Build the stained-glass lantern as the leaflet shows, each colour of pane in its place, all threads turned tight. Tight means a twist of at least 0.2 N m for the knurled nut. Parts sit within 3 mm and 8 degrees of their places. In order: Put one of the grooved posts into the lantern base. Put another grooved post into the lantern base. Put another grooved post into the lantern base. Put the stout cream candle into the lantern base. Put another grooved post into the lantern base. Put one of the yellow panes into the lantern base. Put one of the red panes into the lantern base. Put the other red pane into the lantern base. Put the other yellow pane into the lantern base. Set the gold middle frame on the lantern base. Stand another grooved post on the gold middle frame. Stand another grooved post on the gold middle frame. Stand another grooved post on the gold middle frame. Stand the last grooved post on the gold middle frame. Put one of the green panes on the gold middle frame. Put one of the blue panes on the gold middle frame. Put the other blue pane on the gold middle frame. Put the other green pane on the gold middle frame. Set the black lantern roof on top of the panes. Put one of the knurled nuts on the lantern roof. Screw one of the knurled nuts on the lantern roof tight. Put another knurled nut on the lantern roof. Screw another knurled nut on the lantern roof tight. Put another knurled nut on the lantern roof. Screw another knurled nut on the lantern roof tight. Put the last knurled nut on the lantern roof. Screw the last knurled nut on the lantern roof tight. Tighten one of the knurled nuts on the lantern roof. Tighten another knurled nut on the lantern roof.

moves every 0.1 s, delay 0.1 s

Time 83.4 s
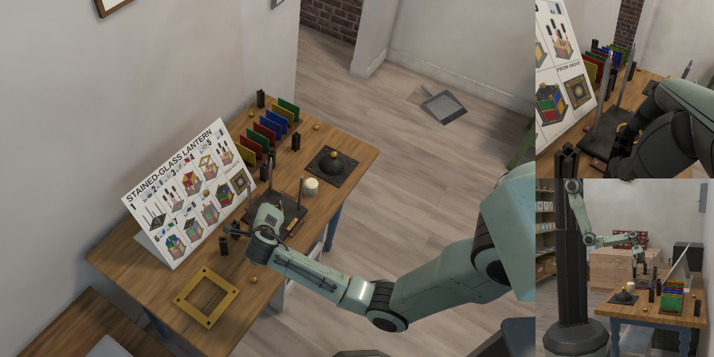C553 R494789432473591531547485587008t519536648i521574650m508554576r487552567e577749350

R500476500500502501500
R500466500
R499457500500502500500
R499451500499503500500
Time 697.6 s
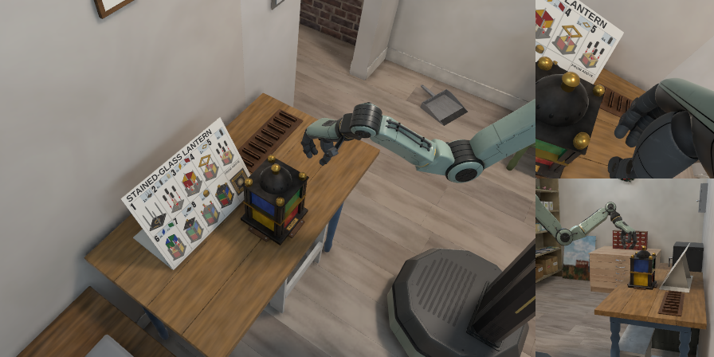C553 R538748465501600499435501576025t520536648i530580649m508579649r487548579e637730448

R483514492
R490508495m500502501
R496503498
Rt500499500
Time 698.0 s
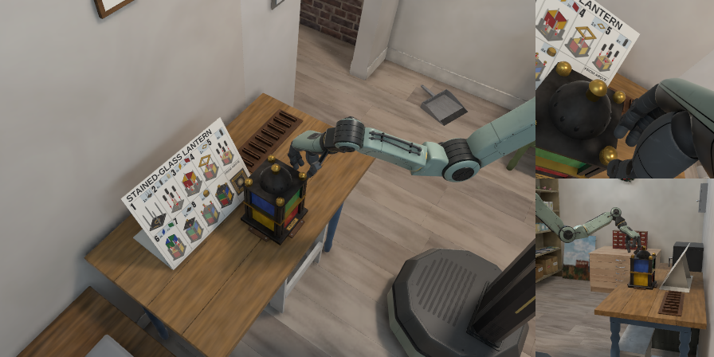C553 R530755461501600500435501576029t519533649i530580650m508581650r487548580e634727447

hold
R500500500
R500501500
R499504500
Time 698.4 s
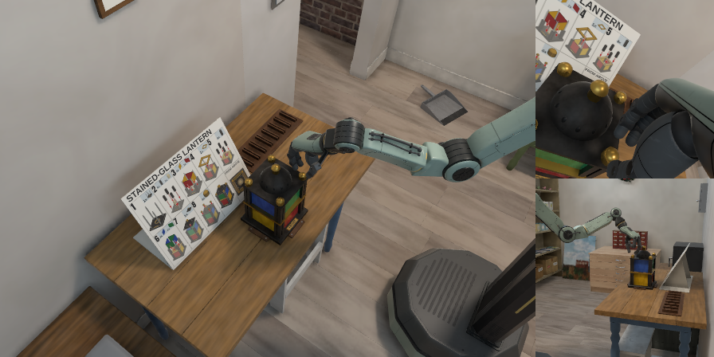C553 R530756461500600499435501576030t519532649i530580650m508581650r487548580e634727446

R499508500501500500500
R500512501
R500514501
R500512501
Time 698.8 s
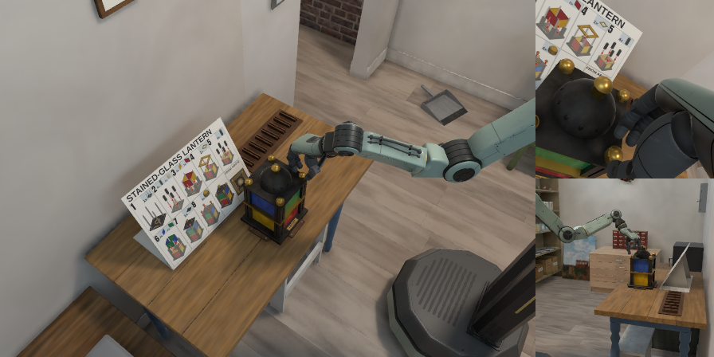C553 R530759461500600500435500576030t519532649i530580650m508581650r487548580e634728446

R500508500
R500504500
hold
hold
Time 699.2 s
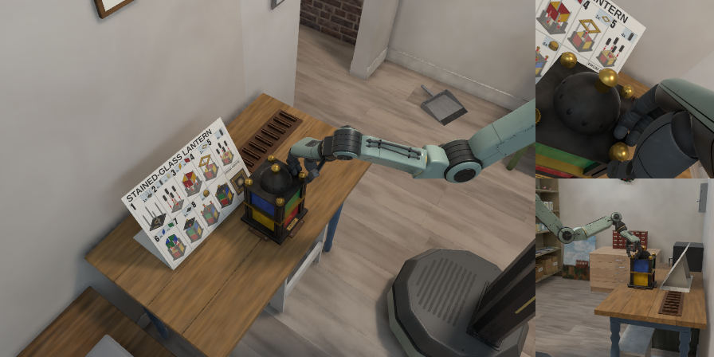C553 R529762461500600500435500576030t519532649i530580650m508581650r487548580e635728447

Rt500502500i500498500m500498500
Rt500505500i500495500m500495500
Ri500495500m500495500
Rt500505500i500494500m500494500
R500502500500500500500t500505500i500494500m500494500
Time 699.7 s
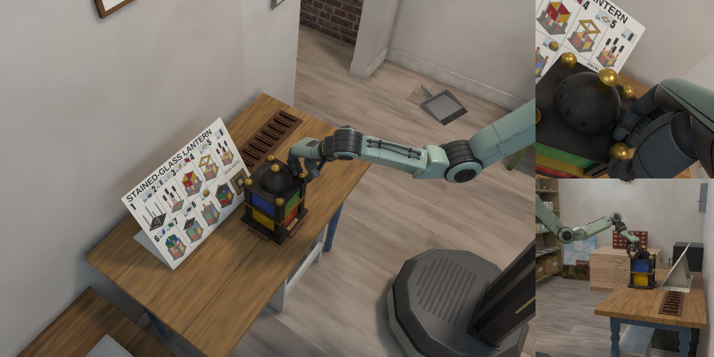C553 R530762461500600500435500576024t519534649i530576650m508577650r487548580e635728446

R500502501t500506500i500494500m500494500
Rt500504499i500493499m500499499
Rt500508497i500496498m500497498
Rt502519494i498492496m499493496r500500497
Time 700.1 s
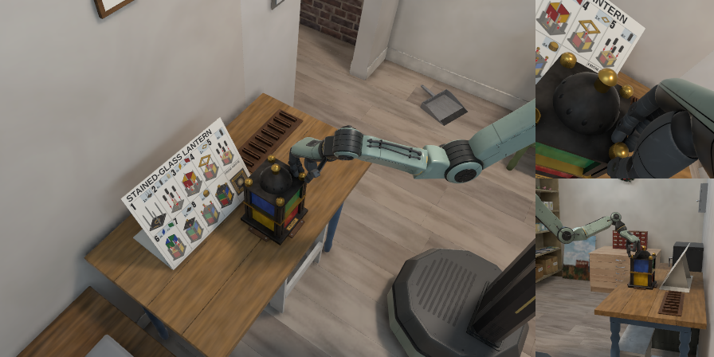C553 R530762461499600500435499576019t519534650i531572651m508572650r487548580e636728447

Rt503529490i497487495m499489495r500500496
R500501500500501500500t503531489i497486495m499488495
R500501500500506500500r500500497
R500501500500512500500r500500497
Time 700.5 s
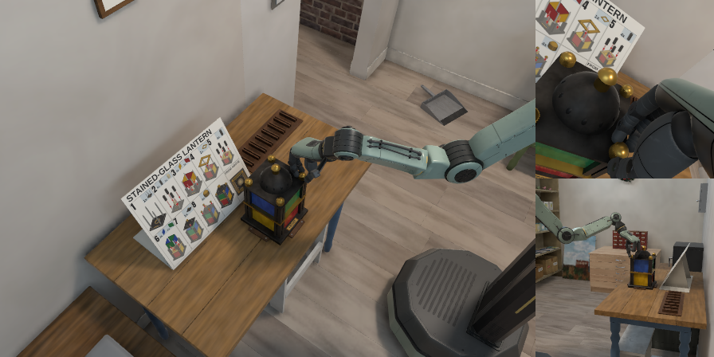C553 R530762461499600501435499576018t520535649i531571650m508571649r487548576e636729446

R500501500500515500500t503528491i498488496m500489496r500500497
R500501500499515499500t504529490i498487495m500488495r500501497
R500501500499515499500t504523492i498488496r500501497
R500501501500515500500t505519494i497490496m500491496r500501497
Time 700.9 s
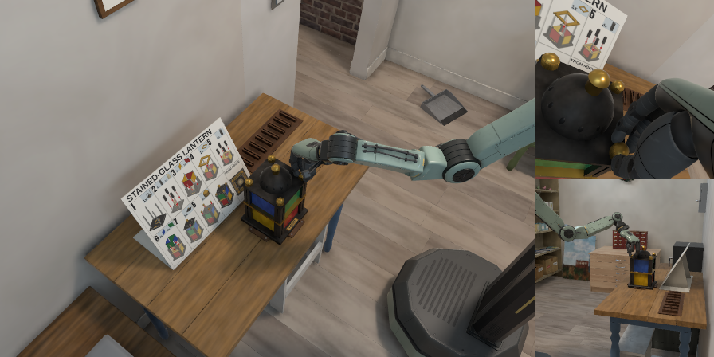C553 R530762461500600500452500588011t517541647i532571650m508570649r487549572e632725444

R501501501500514500500t505520493i497489496r500501497
R501501500500515500500t506518495i497491497m500492497
R501501500500515500500t507521494i497489497m499490496r500501498
R501501501500515499500t509523492i497488496m499488495r500502499
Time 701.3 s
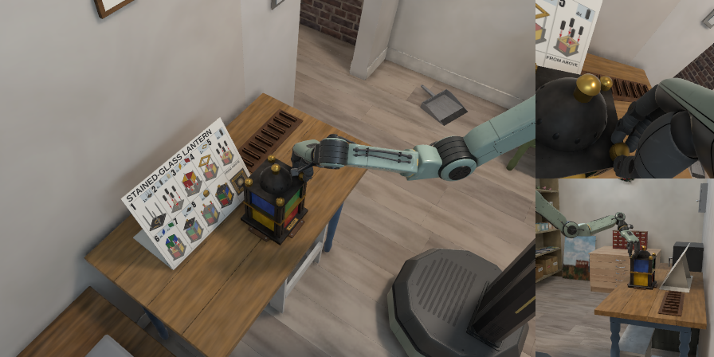C553 R530762461499600501473499596011t514541647i531570650m508571649r487550568e627720442

R502501501499515499500t510525491m499487494
R501501501499515500500t509525491i497488495m499487494
R500502500500515500500
R500502500500514500500t512529491m500486494
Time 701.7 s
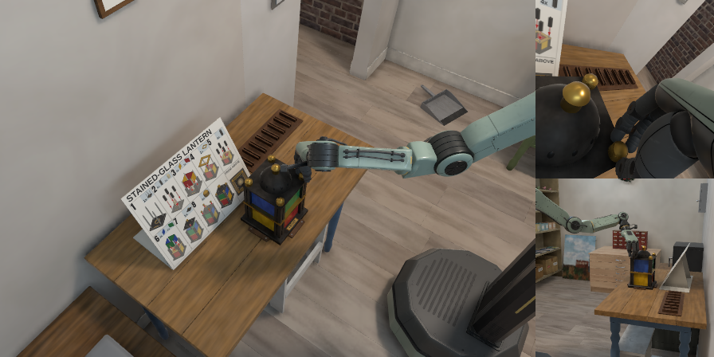C553 R530762461499600501495499600014t510538647i533572651m507571650r487552567e621713441

R500502500499509500500i496483494
hold
hold
Ri497486495m499489495
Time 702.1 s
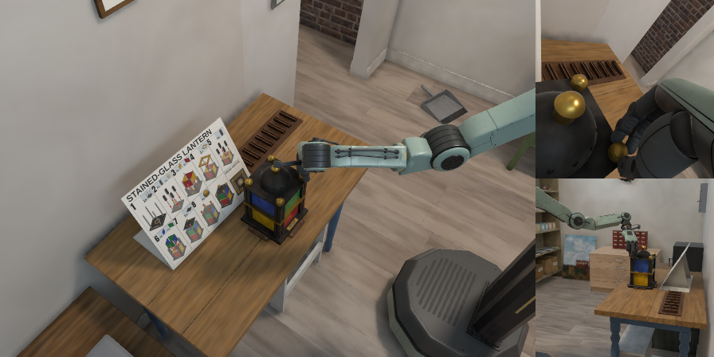C553 R530762461499600501509499600005t510544646i531569650m508567648r487552567e618708441

R498501500500500500500t514526491
hold
Ri496483494
Rm500489495
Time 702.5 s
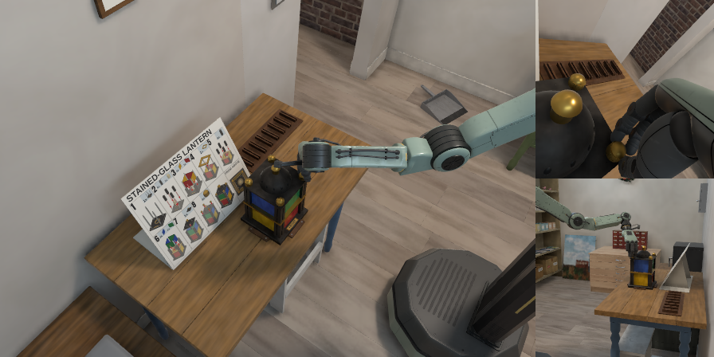C553 R531762461500600501509499600008t507542647i532571650m507567648r487552567e618708441

Ri496484494
Rt514520494i496488496m500494497r500499502
Rt513505499i498499498m501504500r500497507
Rt512492502i498509500m501513501r500499508
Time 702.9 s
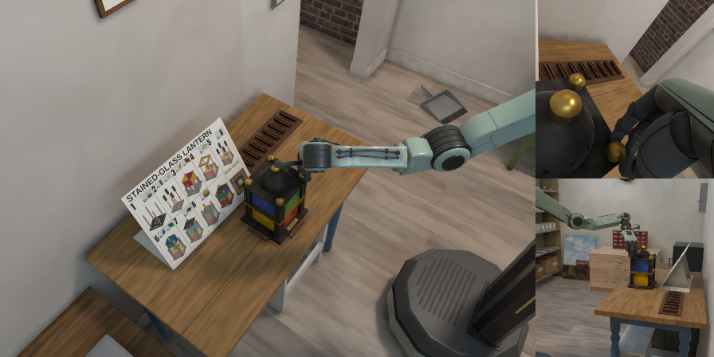C553 R531762461499600501509499600007t507542647i532571651m507566648r487551569e618708440

Rt512489502i499509500m501515502r500497508
Ri499508500r500499506
Ri500505500
Ri500503499
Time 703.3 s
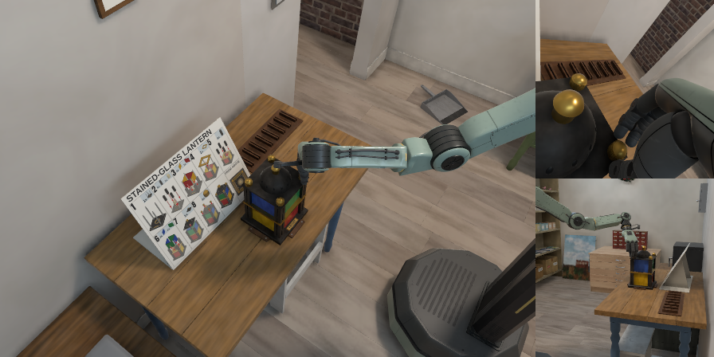C553 R530762461499600501509499600030t517532648i530580650m508581650r487548579e618708440

Rt503500500i500503500
Rt503500500
Rt503501500i500499500
Rt504501500i500498500
Ri500498500
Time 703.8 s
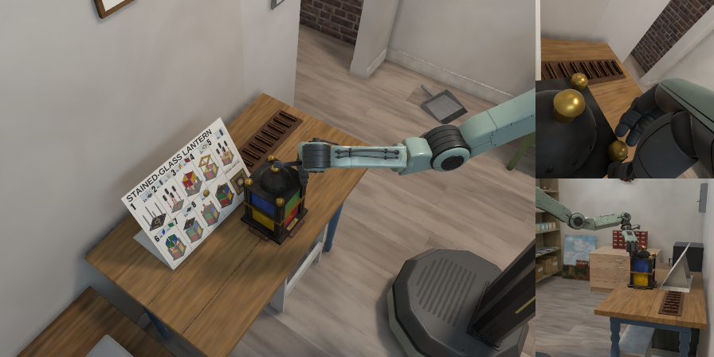C553 R531763461500600500508500600032t518530649i531582650m508581650r487549580e618708440

R500500500500500500500t504499500i500501500m500502499
R499497500500498500500t504495500i500505500m500505499
R498493500500495500500t504491500i500508500m500508500
R500488500500490500500t502489500i500510500m500510500
R504482500500486500500t498489500i500510500m500511500
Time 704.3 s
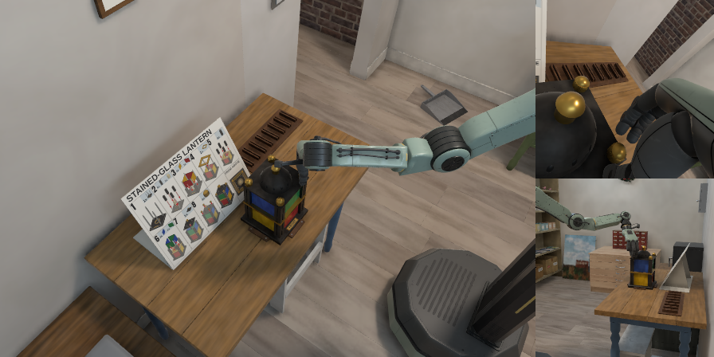C553 R530760461500600500503500600045t522524649i531588650m508588649r487549580e618709441

R507479501500484500500t497490500i500510500m500511500
R510479501500483500500i500507500
R512480501500482500500i500504500
R513481501500482500500
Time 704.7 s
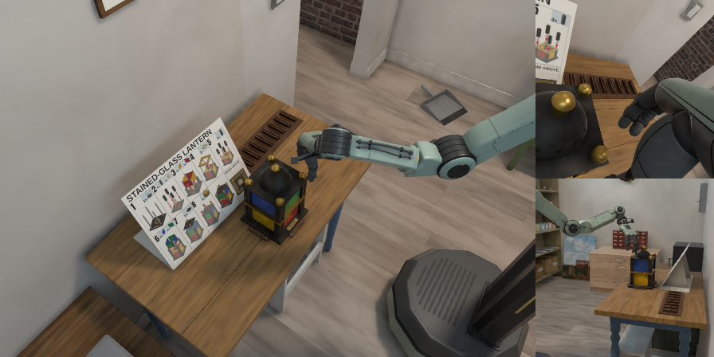C553 R534751461499600500477500597068t520512649i531599650m508600649r487549580e626718442

R514481501500482499500
R514480501500482499500
R514480501500483500500
R514481501500483500500
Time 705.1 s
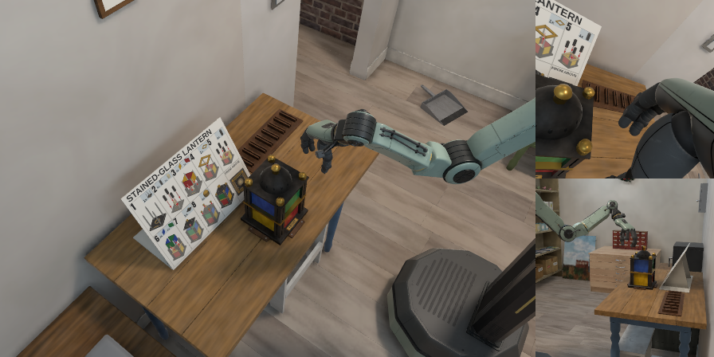C553 R540742461499600500451499587069t519512649i531600650m508600649r487549580e633726444

R513481501500483500500
R513481500500483499500
R513481501500484499500
R512483501500485500500
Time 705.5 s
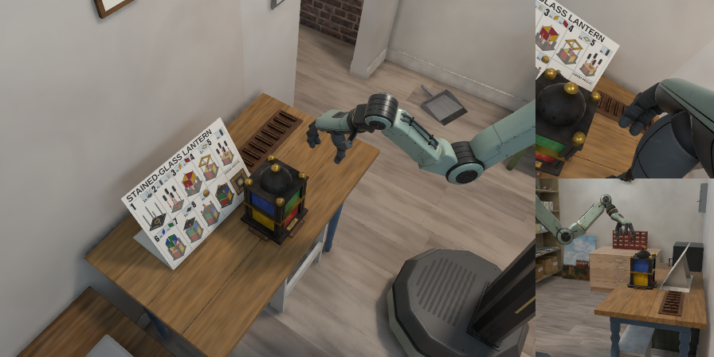C553 R546734462499600501430499571069t519512649i531600650m508600649r487549580e637730447

R509488500500488500500
R505492501499493499500
R502496501499497499500
hold
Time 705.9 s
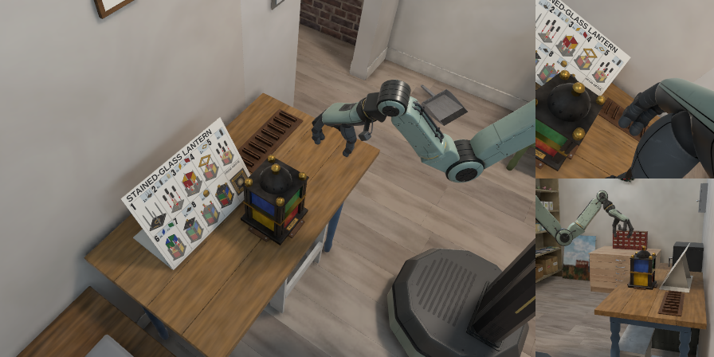C553 R549729462500600500420500560069t519512649i531600650m508600649r487549580e638731449

R500500499
R500500499500500500500
hold
hold
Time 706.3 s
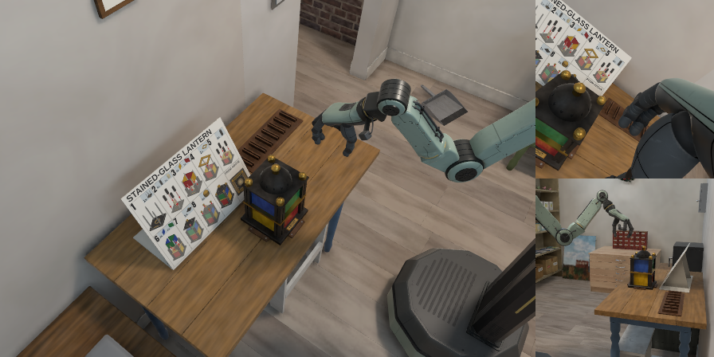C553 R549729462500600500419500559069t519512649i531600650m508600649r487549580e638731449

hold
hold
hold
hold
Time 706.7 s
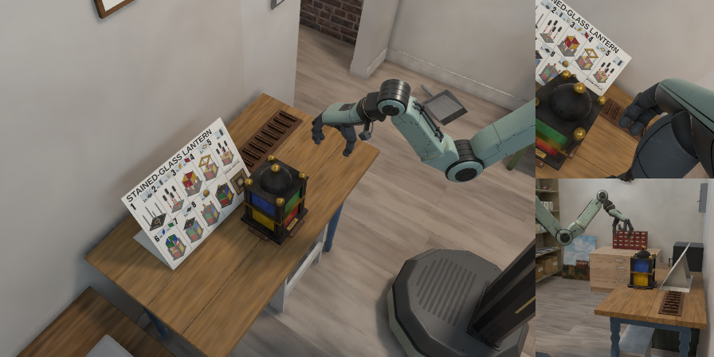C553 R549729462500600500419500559069t519512649i531600650m508600649r487549580e638731449

hold
hold
